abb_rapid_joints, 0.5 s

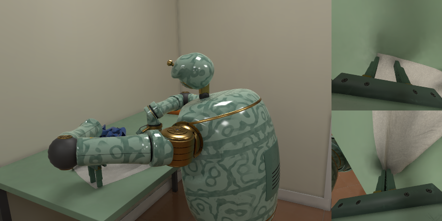R joints 103 28 -88 123 126 -113 44, 404 -76 25, 1 -1 -100, 100 -3 1, 2. L joints 112 49 -100 112 124 -101 -13, 493 216 15, -1 0 -100, 96 -28 -1, 42. Torso joints 204. Base. Camera -308 953 548, 52 -82 -24, -85 -52 -5
T_ROB_R: MoveAbsJ [103.1,28.2,-88.0,123.3,126.2,-112.8,44.1], vmax, fine, tool0;
T_ROB_R: g_MoveTo 1.9;
T_ROB_L: MoveAbsJ [111.5,48.7,-100.0,111.6,124.5,-101.2,-12.8], vmax, fine, tool0;
T_ROB_L: g_MoveTo 42.0;
Set_torso [204.1];
Set_base [0.0,0.0,0.0];

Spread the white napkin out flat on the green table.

T_ROB_R: MoveAbsJ [103.1,28.1,-88.0,123.3,126.2,-112.8,44.1], vmax, fine, tool0;
T_ROB_R: g_MoveTo 0.7;
T_ROB_L: MoveAbsJ [111.0,48.8,-100.0,111.7,123.8,-100.8,-13.3], vmax, fine, tool0;
T_ROB_L: g_MoveTo 36.0;
Set_base [0.0,0.2,0.0];
